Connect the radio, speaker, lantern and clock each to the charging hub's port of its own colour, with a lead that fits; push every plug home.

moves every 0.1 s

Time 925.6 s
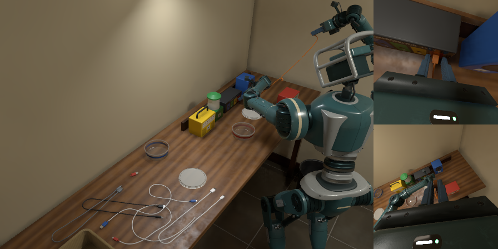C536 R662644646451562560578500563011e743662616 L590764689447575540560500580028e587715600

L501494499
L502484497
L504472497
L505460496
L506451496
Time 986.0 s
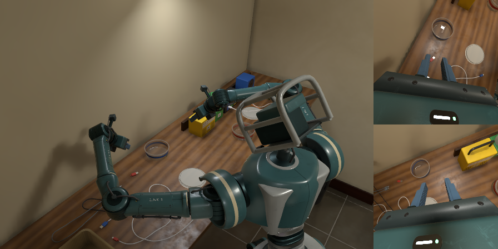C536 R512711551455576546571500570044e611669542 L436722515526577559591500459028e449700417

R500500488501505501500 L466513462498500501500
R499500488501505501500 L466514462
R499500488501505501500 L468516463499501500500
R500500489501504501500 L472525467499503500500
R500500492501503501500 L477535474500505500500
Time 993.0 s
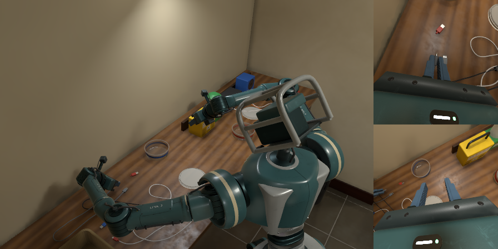C536 R512711544458574552578500562044e606666539 L426761501536574557585500447009e450711410

L490449489505497497500
L489447489508495495500
L488447489510493494500
L487446489512492494500
L487446489513492494500
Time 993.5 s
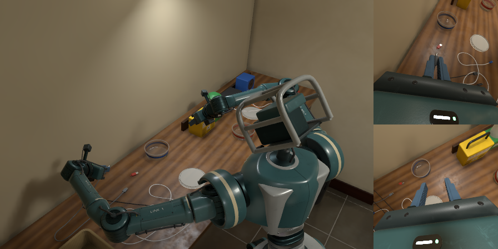C536 R512711544458574552578500562044e606666539 L420732495534559573590501457009e451704400

L487446489513492494500
L487446489513492495500
L486446489513492495500
L486446488513492495500
L487446489513492496500
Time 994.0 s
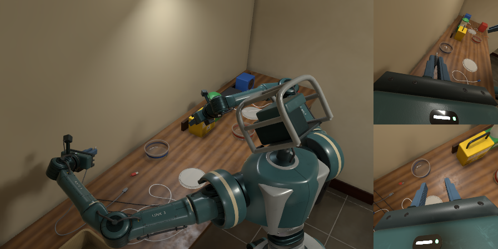C536 R512711544458574552578500562044e606666539 L412702489527537589596500471009e453698391

L488447490513492497500
L490448491513492497500
L491448492513493497500
L491448492513493498500
L492448492512493499500
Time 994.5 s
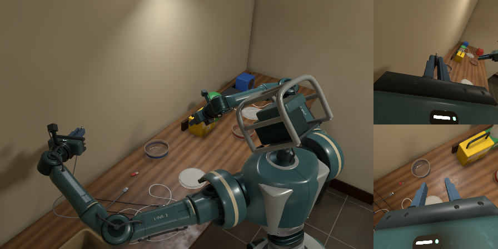C536 R512711544458574552578500562044e606666539 L407674484515513598599500485009e454695387

L494448493512493499500
L495450494512493499500
L495450495512493499500
L496451496511493499500
L497452496511493499500e498496507
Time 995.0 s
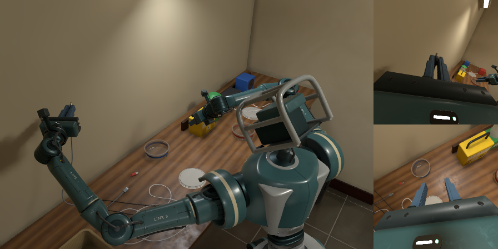C536 R512711544458574552578500562044e606666539 L405646481502492600600500498009e454694389

L499452496511494500500e499494508
L500452496510494500500e497494511
L499453497510494500500e497494513
L499454498510494501500
L500454497510494501500
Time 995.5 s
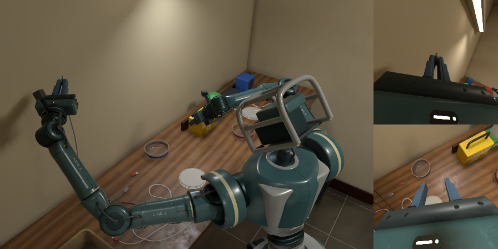C536 R512711544458574552578500562044e606666539 L404621479491473596600500509009e452691396

L500454496510494501500
L500454496510493501500
L500454497511493502500
L500454497510494502500
L500454497510494502500
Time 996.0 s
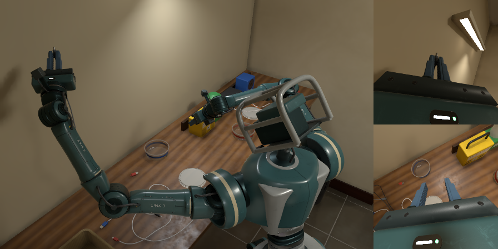C536 R512711544458574553578500562044e606666539 L405598477483457589598501520009e450683406

L500455497510494502500
L500458497509494502500
L500467497507495502500
L500476497505497501500
L500488498503498500500
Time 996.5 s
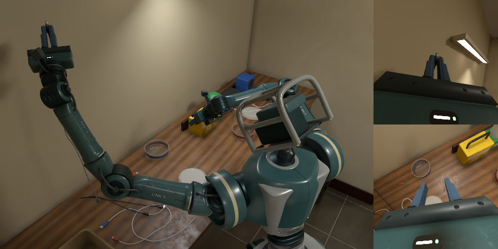C536 R512711544458574552578500562044e606666539 L405577475477444579596500528009e452673415

hold
hold
hold
hold
hold
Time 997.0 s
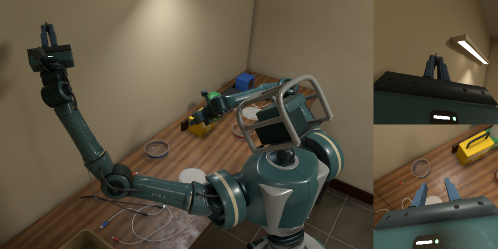C536 R512711544458574552578500562044e606666539 L405577475476444579596500529009e452673415

hold
hold
hold
hold
hold
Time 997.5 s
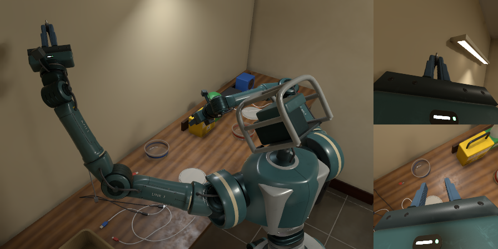C536 R512711544458574552578500562044e606666539 L405577475476444579596500529009e452673415

hold
hold
hold
hold
hold
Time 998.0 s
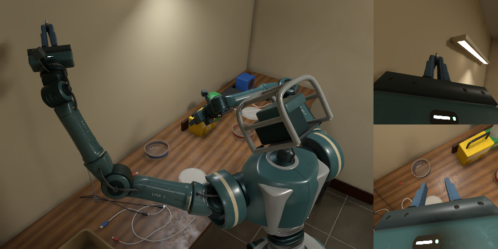C536 R512711544458574552578500562044e606666539 L405577475476444579596500529009e452673415

hold
hold
hold
hold
hold
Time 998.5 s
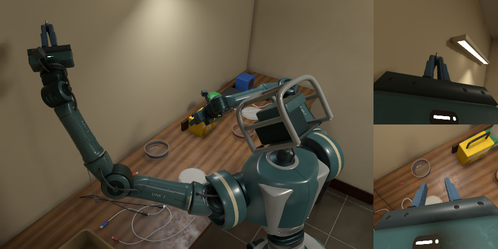C536 R512711544458574552578500562044e606666539 L405577475476444579596500529009e452673415

hold
L504505507499503500500
L509512515499506500500
L513517521498508500500
L516520524497509500500
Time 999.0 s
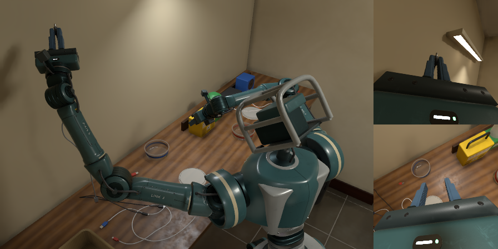C536 R512711544458574552578500562044e606666539 L409582482483446582598500520009e451676416

L518522526496510500500
L517522526497510499500
L515522524497509500500
L515522523497508500500
L514522521497507500500
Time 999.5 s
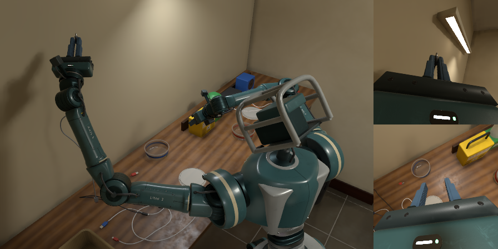C536 R512711544458574552578500562044e606666539 L418594495497451587600500504009e450683417

L514523521497507500500
L513523520497507500500
L513522520497507500500
L511519517498506500500e499507502
L509514513498504500500
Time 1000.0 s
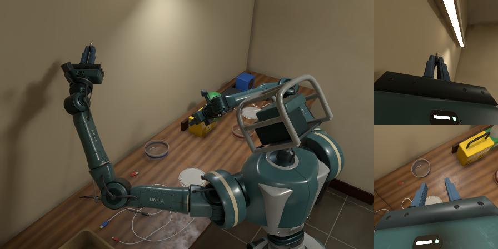C536 R512711544458574552578500562044e606666539 L425606505507455589600500492009e449689418

L505508506
hold
hold
hold
hold
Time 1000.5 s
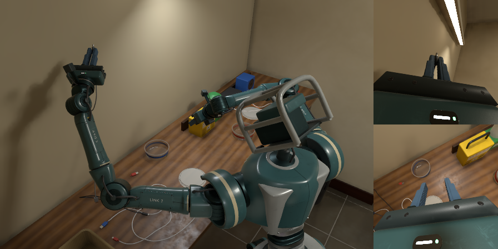C536 R512711544458574552578500562044e606666539 L425607506508456589600500491009e449690418

hold
hold
hold
hold
hold
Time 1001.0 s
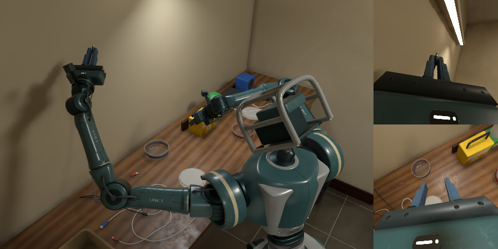C536 R512711544458574552578500562044e606666539 L425607506508456589600500491009e449690418

hold
hold
hold
hold
hold
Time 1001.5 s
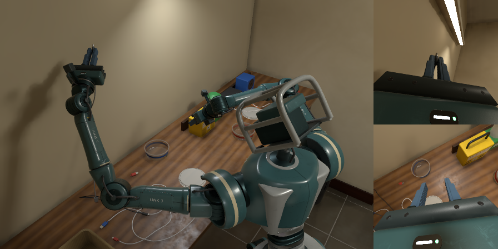C536 R512711544458574552578500562044e606666539 L425607506508456589600500491009e449690418

hold
hold
hold
hold
hold
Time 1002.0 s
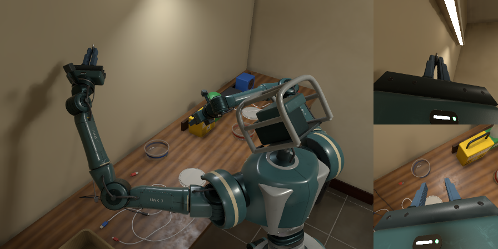C536 R512711544458574552578500562044e606666539 L425607506508456589600500491009e449690418

hold
hold
hold
L496498491501498500500
L492495480501496500500
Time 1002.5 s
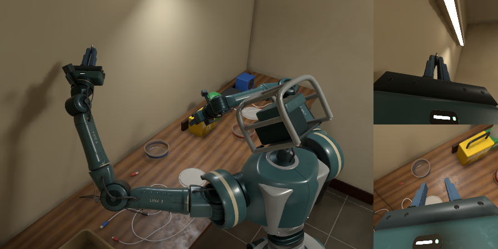C536 R512711544458574552578500562044e607666539 L424606503506455589600500493009e449690417

L487492467501494500500
L483490458501491500500
L481488453502490500500
L481488451502490501500
L480488450501489501500
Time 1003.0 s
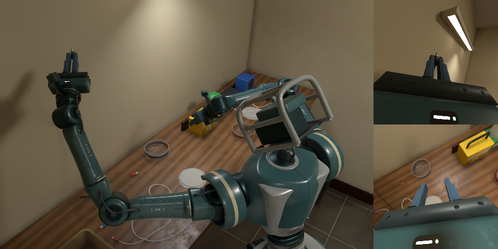C536 R512711544458574552578500562044e607666539 L415601480491453588599501510009e450689403

L480488450501489500500
L480488451502489500500
L480486452502489500500
L481483455502489500500
L482481460503489501500
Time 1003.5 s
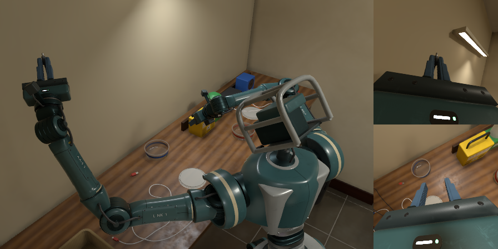C536 R512711544458574552578500562044e606666539 L404593454473450582595500531009e452687395

L483478465503490501500
L483476469503490501500
L485475471503490501500
L486476474503491501500
L488480479502492501500
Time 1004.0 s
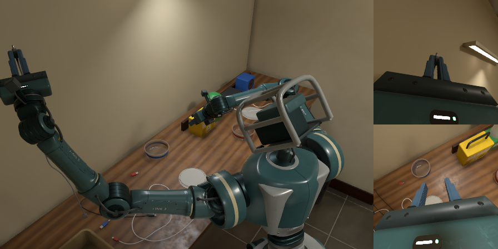C536 R512711544458574553578500562044e606666539 L396581439462445574589500546009e452678401

L491486486501494500500
L495493492501497500500
hold
hold
hold
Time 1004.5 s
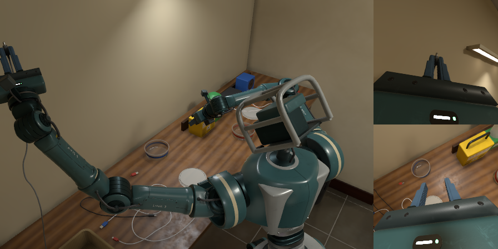C536 R512711544458574552578500562044e606666539 L394577435458444571586500551009e453674402

hold
hold
hold
hold
hold
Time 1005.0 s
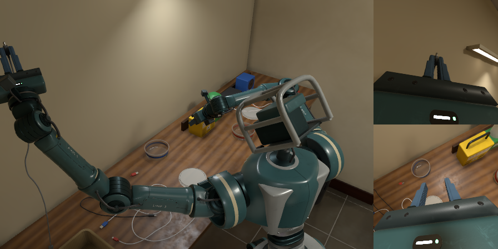C536 R512711544458574552578500562044e606666539 L394577435458444571586500551009e453674402

hold
hold
hold
hold
hold
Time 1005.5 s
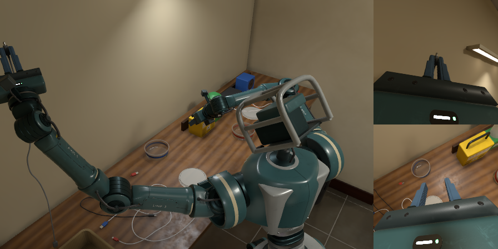C536 R512711544458574552578500562044e606666539 L394577435458444571586500551009e453674402

hold
hold
hold
hold
hold
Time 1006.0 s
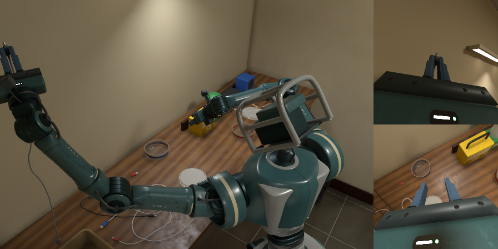C536 R512711544458574552578500562044e606666539 L394577435458444571586500551009e453674402

hold
hold
hold
hold
hold
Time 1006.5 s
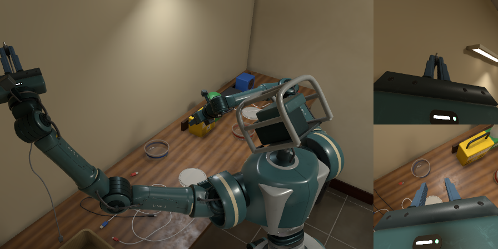C536 R512711544458574552578500562044e606666539 L394577435458444571586500551009e453674402

hold
hold
hold
hold
R508500503500502500500 L504498509499500500500
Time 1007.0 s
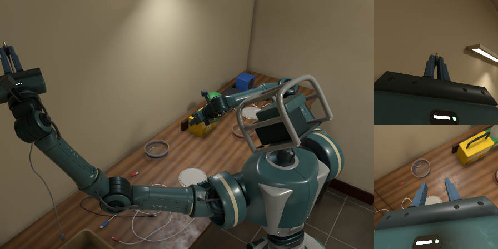C536 R512711544458574553578500562044e606666539 L394577435458444571586500551009e453674402

R517501506500506500500 L509496519499500499500
R528502511500510500500e518494502 L516493532498499499500
R536502513500512500500 L520492540497500499500
R540502514499513500500 L523492544497501498500
R539502514499513500500 L525493545496502498500
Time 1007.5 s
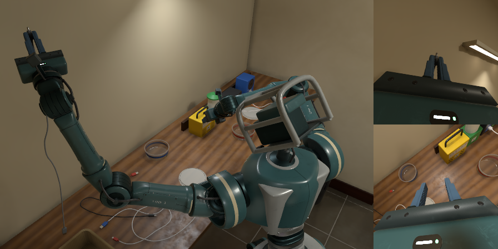C536 R529712550469574559589501545044e617665541 L404574455457449574586500550009e453673406

R535502513500512499500 L529496545495504497500
R530502510500511499500 L533497542495506497500e502492510
R525502508500509500500 L537499540494508497500
R521501507500507500500 L540500539493509497500
R519501507500507499500 L541502538493510497500
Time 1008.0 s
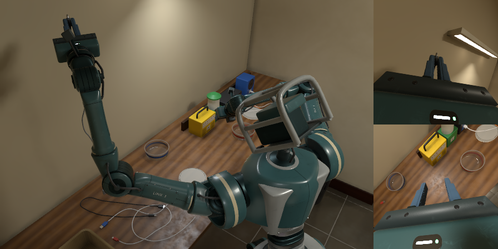C536 R544713556480574564596501529044e627665542 L423573477465460585592500539009e454669413

R517501506500506499500 L541503537492511497500
R517501506500506500500 L541503536492511497500
R517501506500506500500e511498499 L542502536492511498500
R517501506500506500500e511497498 L543502537492511498500
R517501505500506500500 L542503537492511498500
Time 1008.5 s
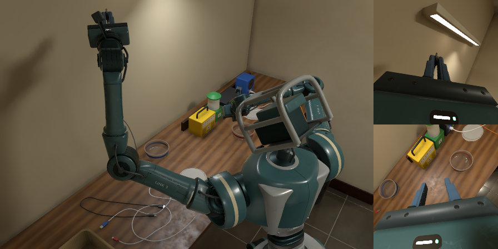C536 R552713559487574566598500519044e633665542 L444575495480473594598500521009e457662423

R517501506500506500500 L542503536492511499500
R517501506500506499500 L542502535492511499500
R516501505500505499500 L540502533492510499500
R515501504500505500500 L536503531493509499500
R511500504500504500500 L528502523495507500500
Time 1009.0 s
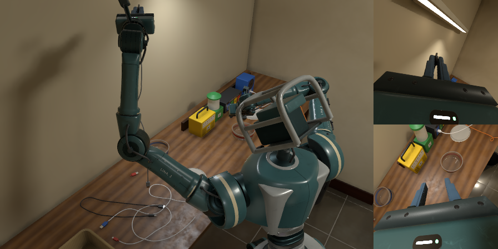C536 R561714562494574567600500509044e638666541 L466576513498488599600500502009e463654435

R507500503 L518501515497505500500
R503500501500501500500 L508500506
hold
hold
hold
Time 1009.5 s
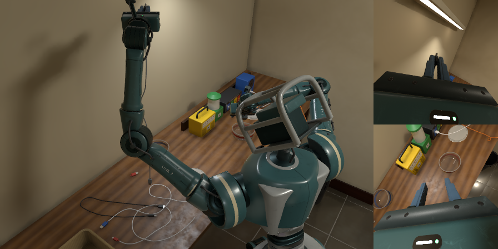C536 R563714562495574567600500507044e640666541 L471576517503491600600500497009e465653438

B500499500
L500500500 B500497502
B500494506
B500490509
B501487512
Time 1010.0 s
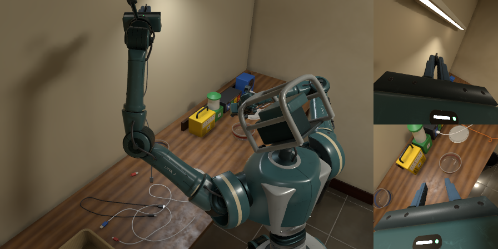C536 R563714563494574567600500509044e640666543 L472576516501491600600500499009e467653437

B501484514
B501481517
B501478520
B501475523
L500500501499500500500 B501472525
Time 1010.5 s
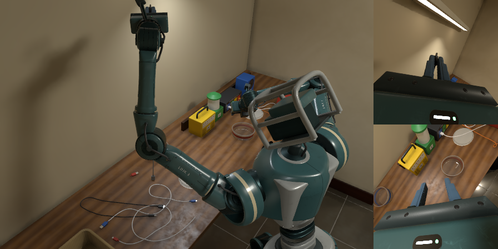C536 R564714568489574566599500516044e641666553 L476576514493491599600500507009e477653435

B501470526
B502468528
B502466530
B502464532
B502464533
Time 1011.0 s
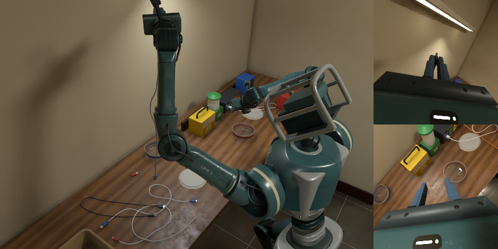C536 R564714575482574565596500527044e643666568 L483576512482492598598500518009e492652433

B502463533
B502461534
B502461535
B502462535
B502462535
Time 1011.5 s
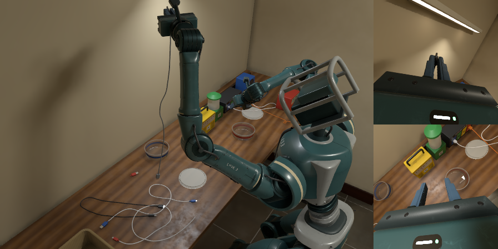C536 R563714583474574562592500539044e642666586 L491576510469492595595500531009e511652433

B502462534
B502462533
B502463532
B502465531
B502468529
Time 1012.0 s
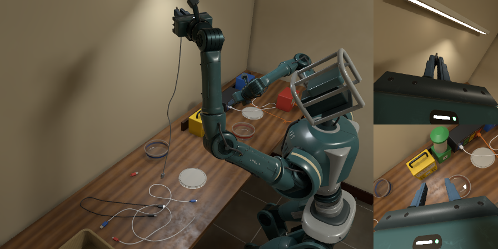C536 R561714590466574558586500550044e639666604 L499576509458492590591500542009e528652435

B501469528
B501471526
B501474524
B501476521
B501479519
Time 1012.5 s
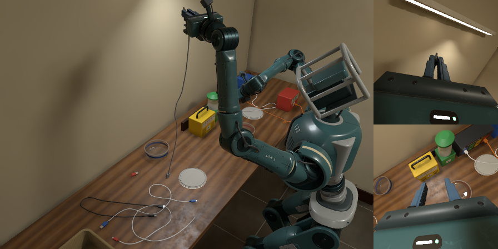C536 R559714595461574555581500558044e636666617 L504576508450492586586500550009e541652438

B501482516
B501485513
B500489510
B500492508
B500495504
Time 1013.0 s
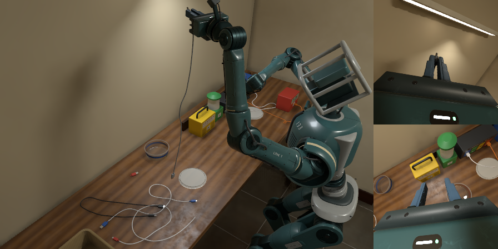C536 R558714598459574553579500561044e633666623 L507576509446492584584500554009e547652440

hold
L500500500
hold
hold
hold
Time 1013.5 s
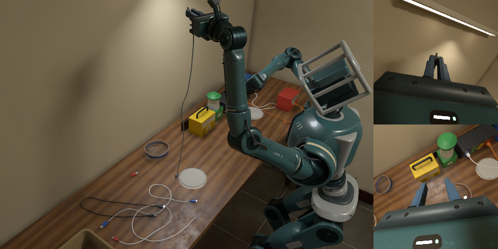C536 R558714598459574553579500561044e633666623 L507576509446492584584500554009e548652440

hold
hold
hold
hold
hold
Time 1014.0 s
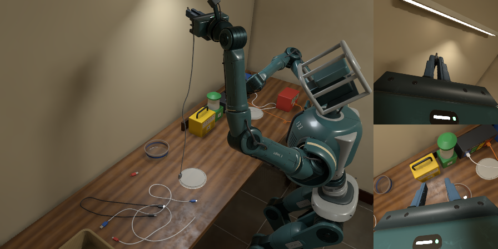C536 R558714598459574553579500561044e633666623 L507576509446492584584500554009e548652440

hold
L503501509501497500500
L507503520501494501500
L510504530501491502500
L511505534501489501500
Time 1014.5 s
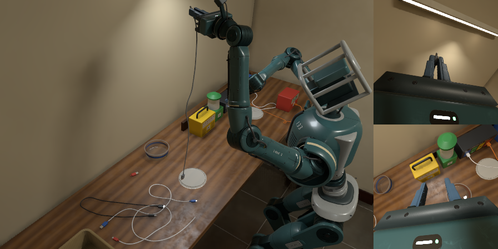C536 R558714598459574553579500561044e633666623 L510578518438489578578500562009e547652442

L513505536502488501500
L513506536502488502500
L512506535501488502500
L512506536501488502500
L513505536501488502500
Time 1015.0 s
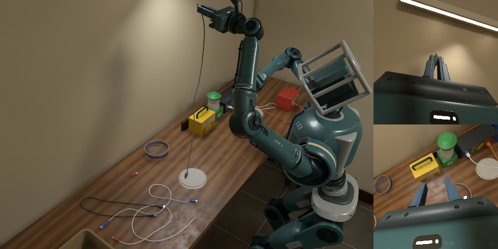C536 R558714598459574553579500561044e633666623 L517581538423485561562500578009e550647453

L513506535501488502500
L513506535501488502500
L513505535502488502500
L513505535501488502500
L514506535501488502500
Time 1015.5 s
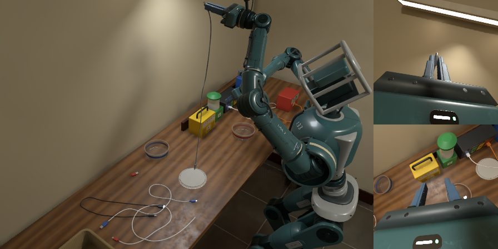C536 R558714598459574553579500561044e633666623 L524584557411481542543500590009e558641472

L514507535501488503500e530489539
L514509531501488503500e533488532
L511517514500490502500e519491514
L507527496500494501500e498498493
L500531481e484502478
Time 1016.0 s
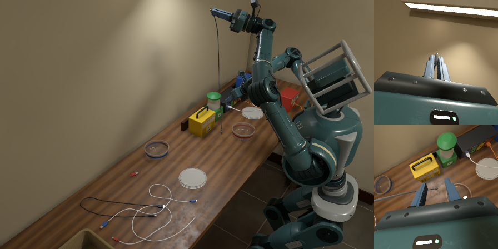C536 R558714598459574553579500561044e633666623 L530592566407476526527500596009e568636483

L497531475500499499500
L497533473499499498500
L496536474499500497500
L492540474499500495500
L489543474498500493500
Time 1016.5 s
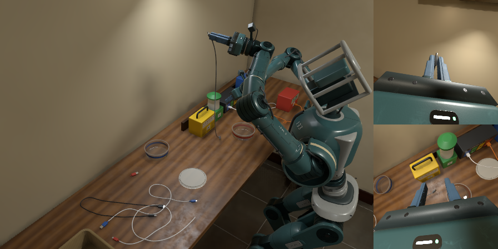C536 R558714598459574553579500561044e633666623 L527614550405481526527500596009e556641467

L488546475497499491500
L486550476497499489500
L485551477497500488500e485517476
L484551478497500488500e486518475
L484551477497500488500e487520476
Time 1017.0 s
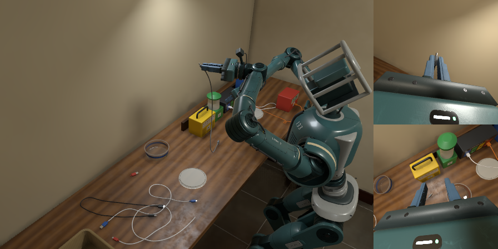C536 R558714598459574553579500561044e633666623 L519641537404502527527500596009e547650453

L484552477497500488500
L485551477497500488500
L485551477497499488500
L485551477497499489500
L485552477496500489500e496523473
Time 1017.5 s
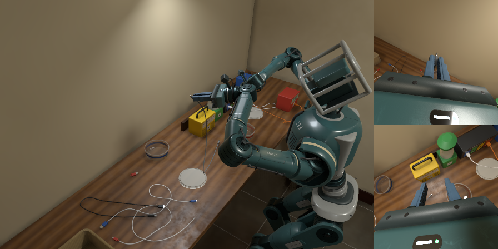C536 R558714598459574553579500561044e633666623 L510669524406524525526500597009e541664440

L484552479496501488500e498522474
L483551483497502487500e499523476
L480553489497503487500e497528481
L477553495496505487500
L474552501495507487500
